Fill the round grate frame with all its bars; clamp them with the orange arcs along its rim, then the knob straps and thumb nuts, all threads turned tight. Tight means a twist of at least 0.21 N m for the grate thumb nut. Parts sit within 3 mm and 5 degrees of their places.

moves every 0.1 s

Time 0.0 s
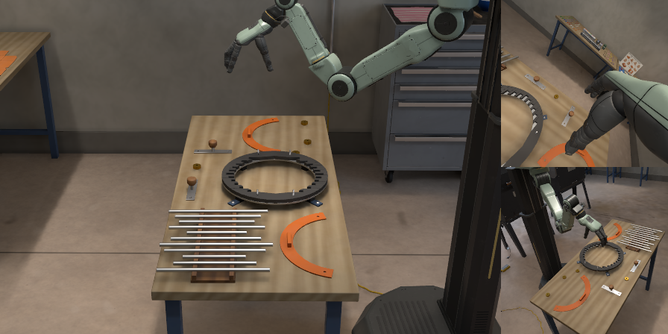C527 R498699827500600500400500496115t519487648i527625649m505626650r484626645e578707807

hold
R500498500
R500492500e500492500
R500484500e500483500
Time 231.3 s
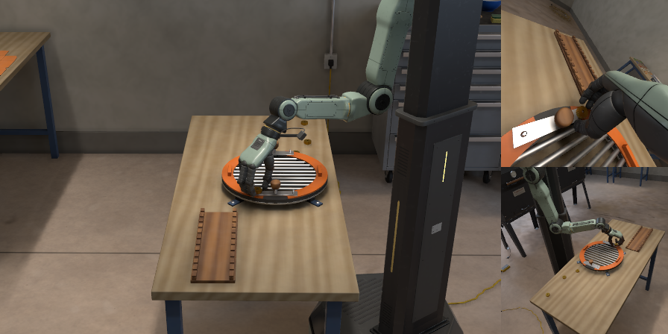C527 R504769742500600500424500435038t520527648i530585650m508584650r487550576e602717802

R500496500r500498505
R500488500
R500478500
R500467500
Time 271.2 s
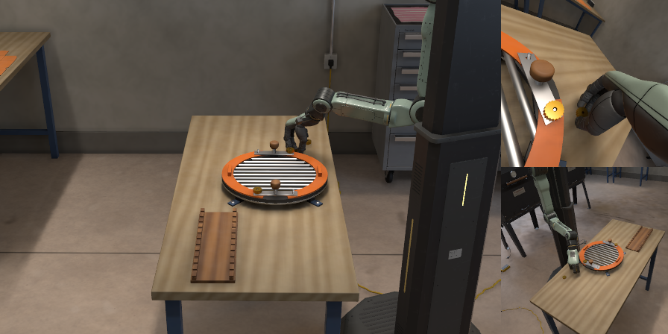C527 R540779833499600500446500584020t519535648i531573650m508575649r487550570e641718778

R498462499
R492455496500502499500
R485453492500504499500
R475459487500505499500
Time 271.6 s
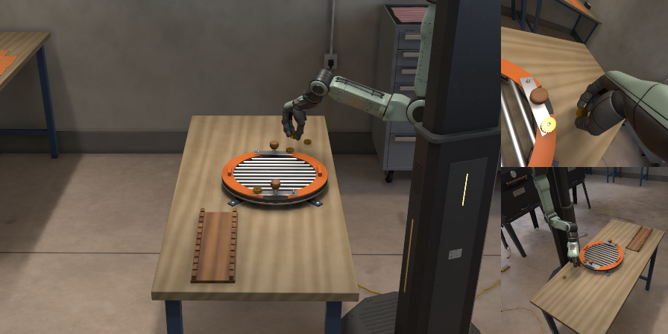C527 R538763832500600500448499585020t519535648i531573650m508575649r487551568e637718779

R465469482499508500500
R458481478499510500500
R456493477500510499500r500501500
R458502478500509499500
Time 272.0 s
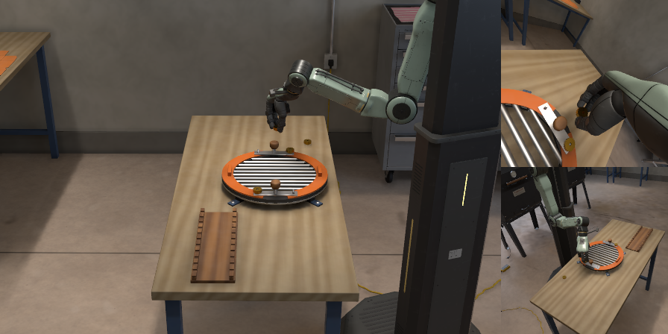C527 R522752824500600500459500591020t519535648i531573650m508575649r487551568e618716782

R463508480500508500500
R471512485500506501500
R481514490500504501500
R490513494
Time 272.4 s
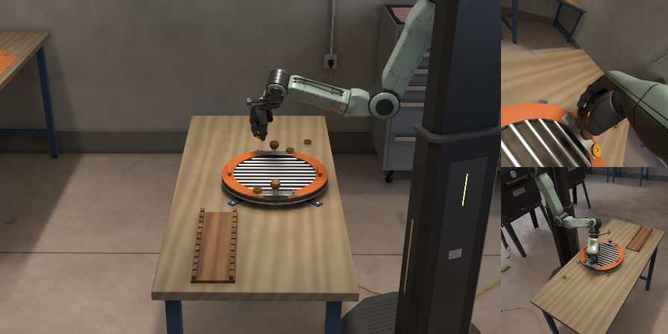C527 R508756816500600501470500595020t519535648i531573650m508575649r487551568e605712781

R495509497499501500500
R498505499
hold
R500500500500500501500
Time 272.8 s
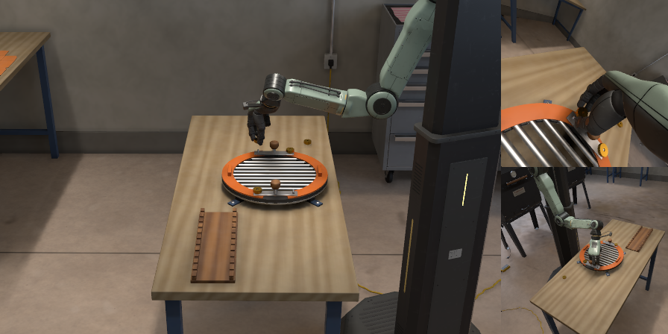C527 R505759815501600500471500596020t519535648i531573650m508575649r487551568e603712781

hold
hold
hold
hold
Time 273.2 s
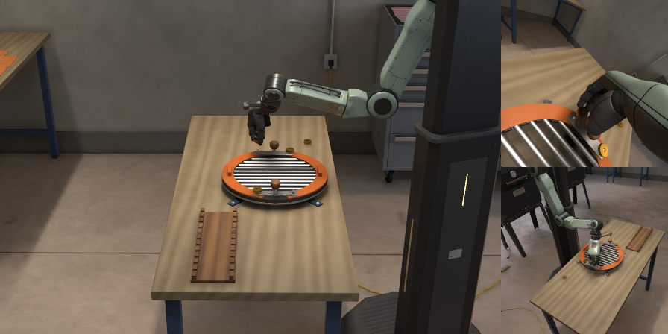C527 R505759815500600500471500596020t519535648i531573650m508575649r487551568e604712781

R500506501
R500513501
R501516501
R500514501
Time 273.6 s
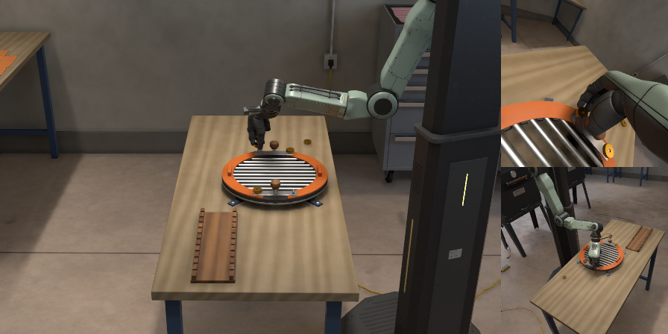C527 R505765815500600500471500596020t519535648i531573650m508575649r487551568e604712781

R500512500
R500509500
R501505500
hold
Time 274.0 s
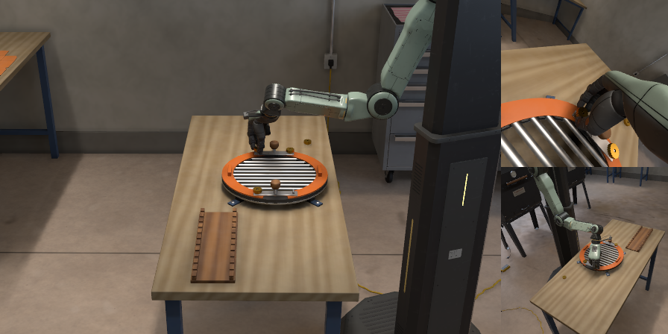C527 R505768815500600500471500596020t519535648i531573650m508575649r487551568e604712781

R500500500
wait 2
Rt500505499i499497499m500498499
Rt500499500i500499500m500499500
Ri500501500m500501500
hold
Rt500499500i500501500m500502500
Ri500502500
Rt500497500i500504500m500504500
Rm500503500
